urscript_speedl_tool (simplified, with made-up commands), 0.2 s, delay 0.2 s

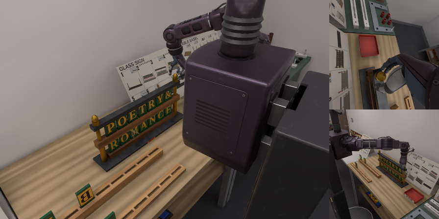R 45 489 973, -41 91 1, 91 41 -4, 36, tips 12 15 104, 20 63 105, 5 63 105, -8 34 55, -18 33 50. Base. Camera 729, -1 58 82, 100 1 0

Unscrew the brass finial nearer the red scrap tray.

speedl(in_tool([0.000, 0.000, 0.000, 0.00, 0.00, 0.00]), a=5)
rq_move(164)
set_thumb([0.000, 0.024, 0.000])
set_index([0.000, -0.022, 0.000])
set_middle([0.000, -0.024, 0.000])
set_ring([0.000, 0.000, 0.000])
set_little([0.000, 0.000, 0.000])
set_base([0.000, 0.000, 0.00])
